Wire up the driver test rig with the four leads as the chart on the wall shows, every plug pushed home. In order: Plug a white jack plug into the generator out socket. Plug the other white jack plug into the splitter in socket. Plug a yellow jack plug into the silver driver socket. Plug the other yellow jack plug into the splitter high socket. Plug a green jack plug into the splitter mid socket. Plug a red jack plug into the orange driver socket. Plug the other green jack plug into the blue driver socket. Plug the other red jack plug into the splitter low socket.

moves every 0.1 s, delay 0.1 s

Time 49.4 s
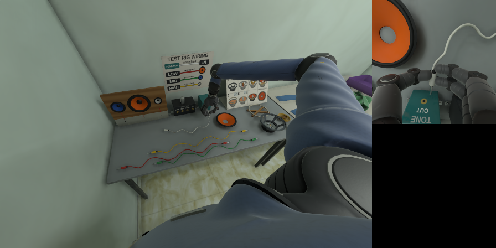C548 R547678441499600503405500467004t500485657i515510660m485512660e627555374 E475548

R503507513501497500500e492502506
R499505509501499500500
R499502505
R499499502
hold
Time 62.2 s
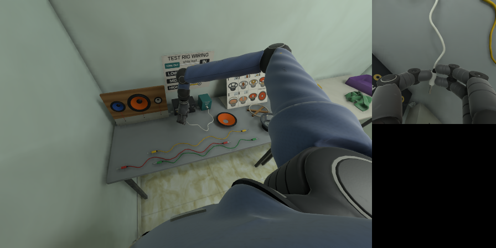C548 R496675418500600500455500411004t500485657i515512659m485512660e593552391 E475548

R507498505500519500500
R508499505500518500500
R510499506500518500500e506501498
R516498509501519500500
R522497514501519500500
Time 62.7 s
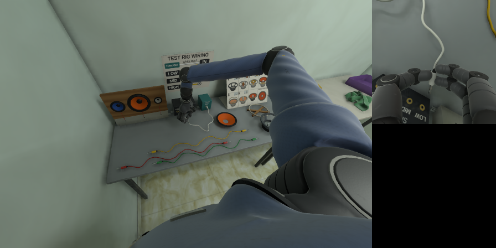C548 R501676422500600500427500432004t500485657i515512659m485512660e598553390 E475548

R530498518501518501500
R535497522502516501500
R532500523502513501500
R523504521502510500500
R513508517502506500500
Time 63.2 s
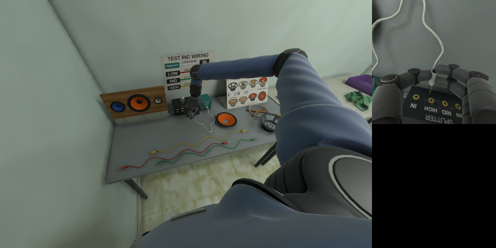C548 R516676433499600502410500456004t500485657i515512659m485512660e608555385 E475548

R504510512501503500500
R500508507e494504503
R499504504e494501503
R499500501
hold
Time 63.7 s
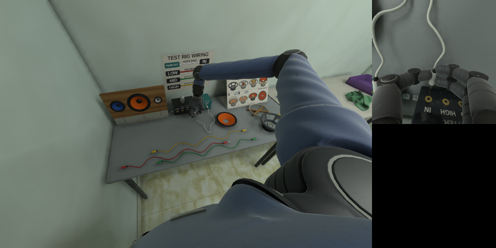C548 R518680439499600503408500460004t500485657i515512659m485512660e607556385 E475548

hold
hold
hold
R498498501500501500500
R497498502
R497498503499501500500
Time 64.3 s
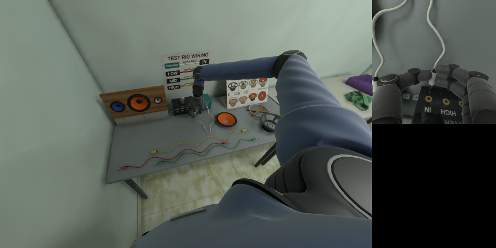C548 R518680439499600503408500461004t500485657i515512659m485512660e606556386 E475548

R498497503499502499500
R497497503499502499500
R497497503
R498498504
R498498504500500500500
